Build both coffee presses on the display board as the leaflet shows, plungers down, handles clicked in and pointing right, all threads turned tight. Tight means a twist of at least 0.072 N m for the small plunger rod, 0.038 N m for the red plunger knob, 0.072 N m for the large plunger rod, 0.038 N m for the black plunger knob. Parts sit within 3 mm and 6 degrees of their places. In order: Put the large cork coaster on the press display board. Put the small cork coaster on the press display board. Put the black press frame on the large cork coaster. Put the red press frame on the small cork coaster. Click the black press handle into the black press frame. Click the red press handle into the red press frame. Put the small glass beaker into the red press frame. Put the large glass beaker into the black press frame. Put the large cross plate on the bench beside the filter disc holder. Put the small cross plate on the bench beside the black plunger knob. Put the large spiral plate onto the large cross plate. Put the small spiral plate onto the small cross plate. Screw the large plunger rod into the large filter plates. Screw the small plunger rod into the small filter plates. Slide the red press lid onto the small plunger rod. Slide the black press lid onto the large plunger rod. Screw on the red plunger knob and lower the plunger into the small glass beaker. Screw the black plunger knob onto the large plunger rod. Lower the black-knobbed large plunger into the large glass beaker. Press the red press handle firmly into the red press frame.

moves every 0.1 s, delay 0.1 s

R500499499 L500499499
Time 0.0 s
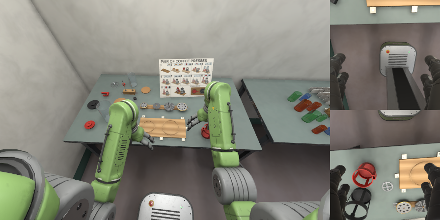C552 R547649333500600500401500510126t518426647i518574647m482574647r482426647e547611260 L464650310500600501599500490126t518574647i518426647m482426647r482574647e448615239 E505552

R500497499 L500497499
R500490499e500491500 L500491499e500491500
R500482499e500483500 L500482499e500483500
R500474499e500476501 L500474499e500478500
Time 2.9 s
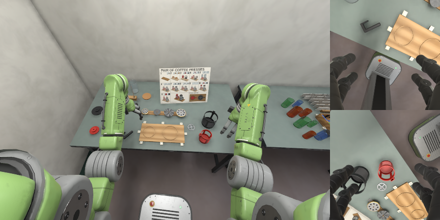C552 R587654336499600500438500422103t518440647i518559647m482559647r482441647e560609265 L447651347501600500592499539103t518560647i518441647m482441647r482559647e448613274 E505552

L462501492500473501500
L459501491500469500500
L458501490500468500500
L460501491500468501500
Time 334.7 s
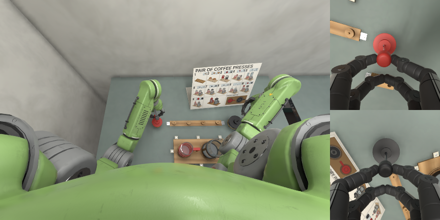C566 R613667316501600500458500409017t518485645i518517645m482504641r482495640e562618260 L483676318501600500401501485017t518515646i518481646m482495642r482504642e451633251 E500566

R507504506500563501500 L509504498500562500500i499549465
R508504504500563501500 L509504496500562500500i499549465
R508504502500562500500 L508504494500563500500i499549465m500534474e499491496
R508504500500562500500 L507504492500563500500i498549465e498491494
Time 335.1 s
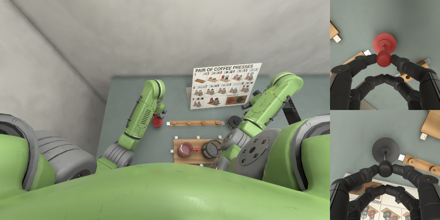C566 R616667318500600499403500474017t518485645i518517645m482504641r482495640e565621263 L487676318500600499424500565017t518515646i518481646m482495642r482504642e452630252 E500566

R508504498500563501500 L505504491500563500500i498549465e497492492
R508504496501563500500 L503504490500563500500i498549465e496494491
R507504494501563500500 L501504490500563499500i498549465e495494490
R505504493500563500500 L499504489499563499500i498550465e494493489
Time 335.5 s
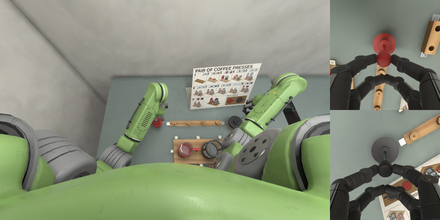C566 R619667317500600500418500557017t518484645i518517645m482504641r482495640e567624264 L489676315499600500501500600017t518514646i518481646m482495642r482504642e452627250 E500566

R504504492500563501500 L497504490499563500500i498550465
R502504491500563500500 L496504491499563500500i498549465
R500504491500563500500 L494504492499563500500i498549465
R498504491500563500500e495506493 L492504493499563499500i498549465e496497494
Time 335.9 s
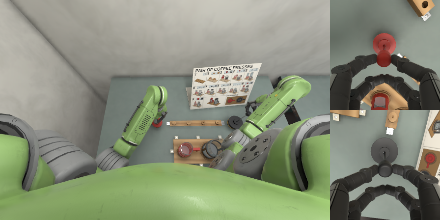C566 R621667314500600500490500600017t518484645i518517645m482504641r482495640e568628264 L488676311499600500577501563017t518514646i518481646m482495642r482504642e450623246 E500566

R496504491500563500500 L491504495499562499500i498549465e494494490
R494504492500563500500 L490504497499562500500i498549465e495490491
R493504493500563500500 L490504499499563500500i498549466
R492504495500563500500 L490504501499563500500i498549465
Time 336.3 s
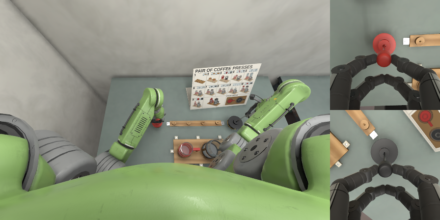C566 R619668311500600501570500572017t518484645i518517645m482504641r482495640e567630262 L484677310500600501598501482017t518514646i518481646m482495642r482504642e448621243 E500566

R490504497500563500500 L491504503499563500500i498549465
R490504499499558500500 L492504504499559500500i498549465
R493504500499539500500 L495504503499539500500i498549466
L498504501499517501500i498549466
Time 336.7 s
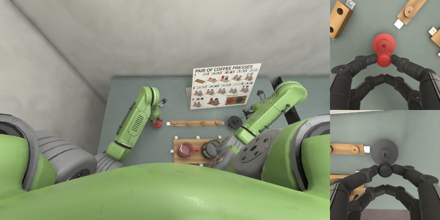C566 R616668310500600501600500498017t518484645i518517645m482504641r482495640e565634260 L481677311501600501554500416017t518514646i518481646m482495642r482504642e447617242 E500566

Li498549466
Li498549466
R499503499 Li498549466
R499499500 L500500499i498549466
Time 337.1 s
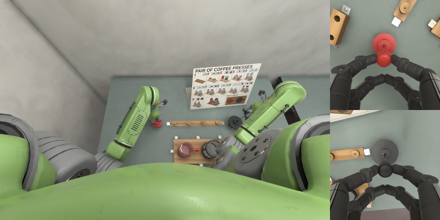C566 R616668310500600501600500492017t518484645i518517645m482504641r482495640e564634260 L481677312500600501549500413017t518514646i518481646m482495642r482504642e447616242 E500566

R500496500499497500500 L500496498500497500500i498549466
R504495500499477500500 L502496497500477500500t501466479i498549465
R507496500500455500500 L505497495500454500500i498549465
R508497501500442500500 L507499494500441500500i498549466
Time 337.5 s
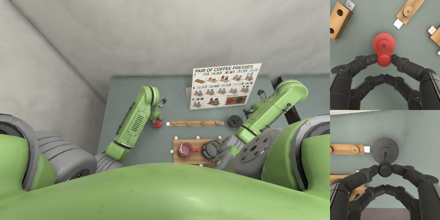C566 R617667309500600500599500513017t518484645i518517646m482504641r482495640e564632259 L481675310500600500566500425017t519515646i518481646m482495642r482504642e446616241 E500566

R507498502501439500500 L508499495500438500500i498549465
R506499504501438500500 L508499498500439500500t499465479i498549465
R505499506501438500500 L508499500500439500500i498549465
R503499508500439499500 L508500502500439500500i498549465
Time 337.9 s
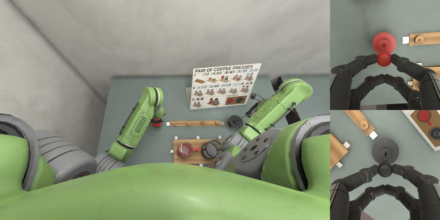C566 R620667311499600500554500584017t518484645i518517646m482504641r482495640e566628261 L485675309500600500600500501017t519515647i518481646m482495642r482504642e447621242 E500566

R501499508500439499500 L507500504500438500500i498549466
R499499508500439500500 L506499506500438500500i498549466
R497498508500439500500 L504499507500439500500i498549466
R495498507501439500500 L503499507500439500500i498549466
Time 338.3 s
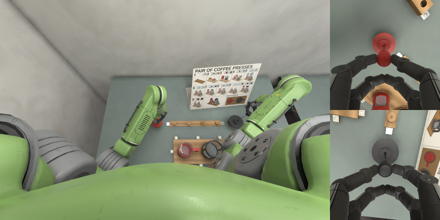C566 R621667314500600499471500596017t518484645i518517645m482504641r482495640e567625262 L488675311499600500563501577017t518515647i518481646m482495642r482504642e449625245 E500566

R493499506501438500500 L501499508500438500500t500466479i498549466
R492499505500439500500 L498499508500438500500i498549466
R491498504500439500500 L496500508500439500500i498549466
R490498502500439500500 L494500507500439501500i498549466
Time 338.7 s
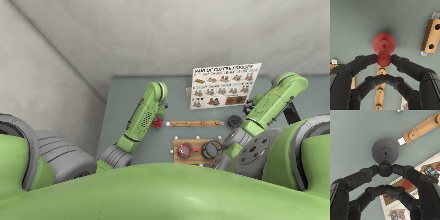C566 R618667317500600499408500540017t518484645i518517646m482504641r482495640e566621263 L488675315500600499481501598017t518515646i518481646m482495642r482504642e451628249 E500566

R490499499500439500500 L493500506500439501500i498549465
R490499497500438500500 L492499504501439500500t500465479i498549465
R490499495500438500500 L491499502501439500500i498549466
R491498494500439500500 L490499501500438500500i498549466m500535474
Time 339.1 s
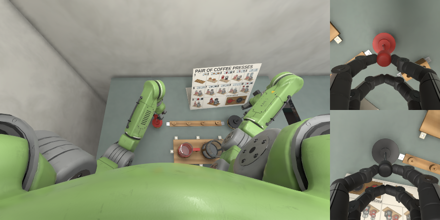C566 R614667317500600499411500455017t518484645i518517646m482504641r482495640e564618262 L486675317500600500413500550017t518515647i518481646m482495642r482504642e452632251 E500566

R492499492500439500500 L490500499500438500500i498549466
R494499491500439500500e492481491 L490500497500439500500i498549466m500534474e499506499
R496499490500439500500e493485491 L491499495500439500500i498549466e497505496
R498498490500439500500e495495493 L491499493500439500500i498549466e497504494
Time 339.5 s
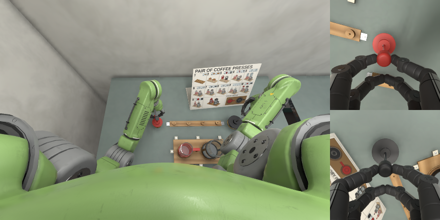C566 R612668315500600499476499403017t518484645i518517646m482504641r482495640e561615258 L482676317500600500406500466017t518515647i518481646m482495642r482504642e451636250 E500566

R500499490500438500500e497505494 L493500491500439500500t501466479i498549466e498503495
R502498491501438500500e498501496 L495499491500439500500i498549466e497503493
R504499491500439500500e500500497 L497499490500439500500i498549466e497502493
R505499492500439500500e501497498 L499500490500438500500t499465479i498549466e497502493
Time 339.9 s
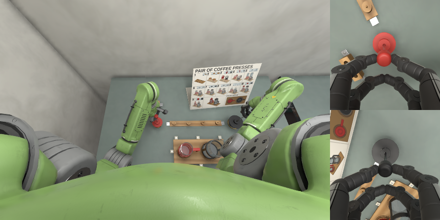C566 R613667311501600500559500419017t518484645i518517646m482504641r482495640e559613256 L480675314500600500465500406017t519515646i518481646m482495642r482504642e450636248 E500566

R506499493500442500500e502496499 L500500491500442500500i498549466e499500496
R504503496500462500500 L500504493500462500500i498549466
R501507498500489500500 L500508497500489500500i498549466
R496505501500522500500 L499506503500522500500i498549466
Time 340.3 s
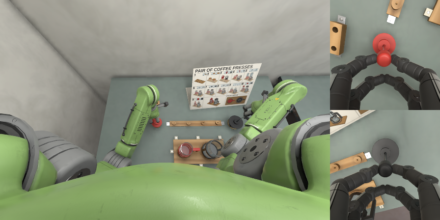C566 R615668309500600500596500472017t518484645i518517645m482504641r482495640e560612255 L480676312500600500530500405017t518515646i518481646m482495642r482504642e449637245 E500566

R492504503500547500500 L498504506500547500500i498549466
R492503506500559500500 L498505508500559500500i498549466
R493503508499562501500 L500504509499562500500i498549466
R495503509499563501500e502508505 L503504509499563501500i498549466
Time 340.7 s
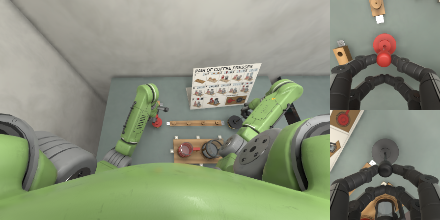C566 R613668312501600501561500421017t518485645i518517645m482504641r482495640e560615256 L480677315501600501468501405017t518514646i518481646m482495642r482504642e450637247 E500566

R497503509499563501500e503506506 L505504508500563501500i498550466e503497507
R499503509500563500500e504508507 L507504506500563500500t501465479i498549466m500535474
R500503509500562501500e505510508 L507504504500563500500i498549466
R502503509500562501500e507509508 L508504502500563500500i498550466
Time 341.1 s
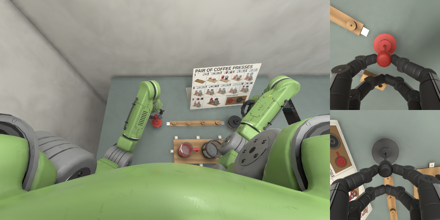C566 R613668315501600500478500402017t518485645i518517645m482504641r482495640e561618259 L482677318501600499407501463017t519515646i518481646m482495642r482504642e451634250 E500566

R505503508500563501500e507509509 L510504500500563500500i498549466
R506503506500563501500e508509508 L510504498501563500500i498549466
R507503504500562501500e507509507 L509504496501563500500t499465479i498549466
R508503502500563500500e507509506 L508504494500563500500i498549466
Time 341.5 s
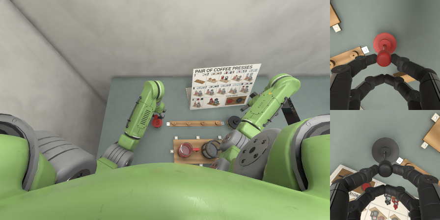C566 R615669318500600500411500454017t518484645i518517645m482504641r482495640e564622262 L486677318500600500412500548017t520514646i518481646m482495642r482504642e452631252 E500566

R508503500500563500500e507509504 L507504492500562500500i499549466
R508503498500563501500e506509503 L505504491500562499500i499549466
R508503496500562501500e505509501 L503504490500562499500i499549466
R507503494500562500500e504509499 L501504490500563500500i499549466
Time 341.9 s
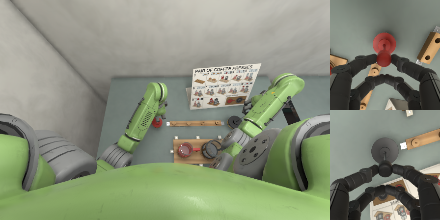C566 R619669318500600499407500538017t518484645i518517645m482504641r482495640e567624264 L489677316500600500479500598017t519514646i518481646m482495642r482504642e452628250 E500566

R505503493500563500500e502509498 L499504490500563500500i499549466
R503503492500563500500 L497504490499563500500i499549466
R502503491500563500500 L495504490499563500500t500466479i499549466m500534474
R499503490500563500500 L493504492499563499500i499549466
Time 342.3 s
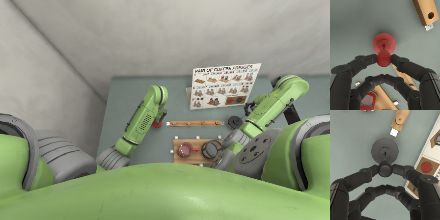C566 R621668315500600500469500595017t518484645i518517645m482504641r482495640e568627264 L488677312499600500561500579017t519514646i518481646m482495642r482504642e450625247 E500566

R497503490500563500500 L492504493499563499500i499549466
R495503491500563500500e494505492 L491504495499563500500t500465479i499550465m500535473r500465472e496497494
R494503492500563500500 L490504497499563500500i499550465r500464472e496494493
R492503493500563500500 L490504499499563500500t500465478i499551464
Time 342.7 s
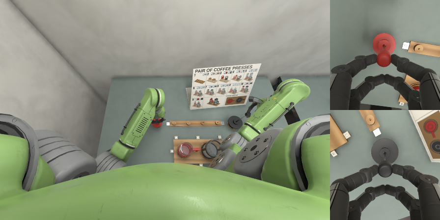C566 R620669311500600500553500585017t518484645i518517645m482504641r482495640e567631262 L485678310499600501600501504017t519514646i518481646m482495642r482504642e448623243 E500566

R491503495500563500500t501538475i499447457 L490504501499563500500i499550465
R490503497500562500500 L491504503499563500500
R490503499499559500500 L492504504499559500500
R493503499499539500500 L495504503499539500500i499550465
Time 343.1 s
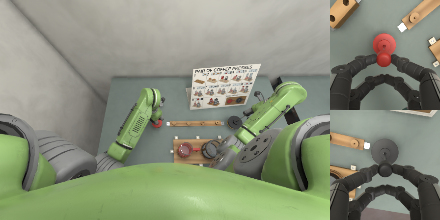C566 R617669310500600501599500515017t519485645i518517645m482504641r482495640e565634260 L482678311500600501568501426017t519514646i518481646m482495642r482504642e447619242 E500566

Li499551464r500464471
hold
L499504499
L499503499
R499499500 L499500499
R499495500500497500500 L500496499499497501500
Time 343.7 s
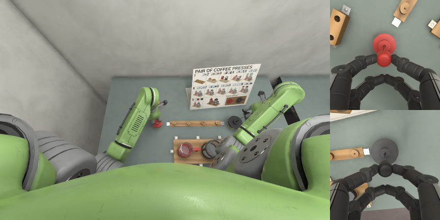C566 R616669309501600501600499492017t519485645i518517645m482504641r482495640e564635260 L481678312501600501549501413017t519514646i518481646m482495642r482504642e447618242 E500566

R502495501500477500500 L502496497499477500500
R506497500500454500500 L505496495500454500500
R508498500500442500500 L507498494500442500500
R508498502500439500500 L508499495500439501500
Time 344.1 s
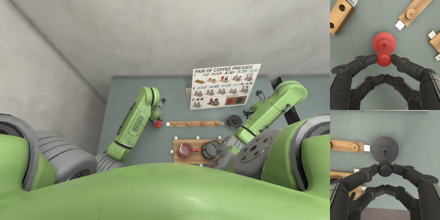C566 R617668309500600500597500523017t519484645i518517646m482504641r482495640e564633259 L482677310500600500574500432017t519514646i518481646m482495642r482504642e447619241 E500566

R506498504500439500500 L508500497500439500500
R505499506500439500500 L509500500501439500500
R503499508501439500500 L508499503501438500500
R502499509501438500500 L507499504500438500500
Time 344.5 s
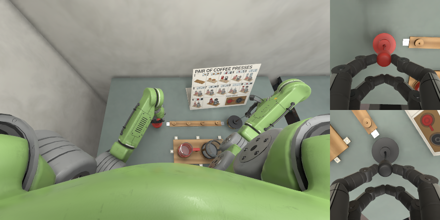C566 R620668311499600500545501589017t519484645i518517646m482504641r482495640e567629261 L485677309500600500599500512017t519514646i518481646m482495642r482504642e447623243 E500566

R499498508501438500500 L506500505500439500500
R497498507500439500500 L504499506500439500500
R495498507500439500500 L502499508500438500500
R493499506500439500500 L500499509500438500500
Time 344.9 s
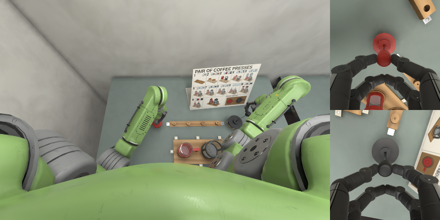C566 R620668315499600500461500592017t519484645i518517646m482504641r482495640e568625263 L488677311499600500555501584017t519514646i518481646m482495642r482504642e449627246 E500566

R492499505501439500500 L499500508500439500500
R491499504501438500500 L497500508501439500500
R490499502501439500500 L494499507501439500500
R489498500500439500500 L492499506500438500500
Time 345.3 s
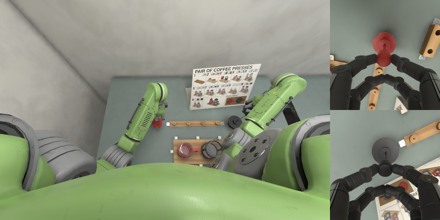C566 R618668318499600499404500529017t519484645i518517646m482504641r482495640e566622263 L488677315500600499472501596017t519514646i518481646m482495642r482504642e451630250 E500566

R490498497500439500500 L492499504500439500500
R490499495500438500500 L491500503500439500500
R491499494500439500500 L490500501500439500500
R492499493500439500500 L489500499500439500500
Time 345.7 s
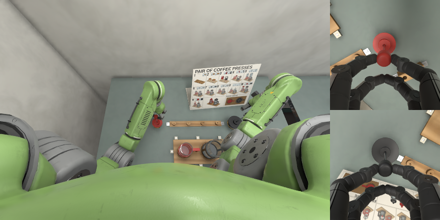C566 R614668317500600499416499446017t519484645i518517646m482504641r482495640e563619261 L485677318500600500408500540017t519514646i518481646m482495642r482504642e452634251 E500566

R494498491501439500500 L490499497500438500500
R496499489501439500500e492479490 L491499494500439500500e499505498
R498499489500439500500e494483491 L492499493500439500500e497505495
R500499490500438500500e496493494 L493499492500439500500e497504494
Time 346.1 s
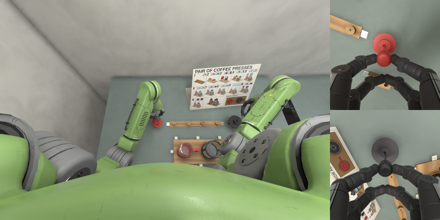C566 R612668314500600500487500401017t519484645i518517646m482504641r482495640e560615257 L482677317501600500410501456017t519514646i518481646m482495642r482504642e451637250 E500566

R502499490500439500500e498502496 L495500490500439500500e497503497
R504498491501439500500e499494496 L497499490500438500500e498505493
R506499492500439500500 L499500490500438500500e498507494
R506499494500442500500 L500501490500442500500
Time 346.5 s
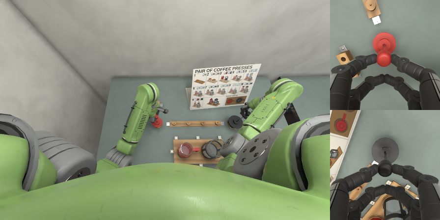C566 R613668311500600500567500426017t519484645i518517646m482504641r482495640e559612255 L480676314500600500476500403017t519514646i518481646m482495642r482504642e449638247 E500566

R504503496500462499500 L501504493500463500500
R500506498500489499500 L500507497500489500500
R496505501500522500500 L498506503500522500500
R492504503500546500500 L497504506499547500500
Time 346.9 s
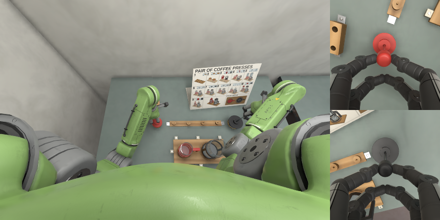C566 R615668309501600500596499471017t519485645i518517645m482504641r482495640e559609255 L480677312500600501529501404017t519514646i518481646m482495642r482504642e449640246 E500566

R492504505500559500500 L498504508499559500500
R493503507500562501500 L501504509499562500500
R494503509500563501500 L503504508500563500500
R496503509500563501500 L504504507500563501500
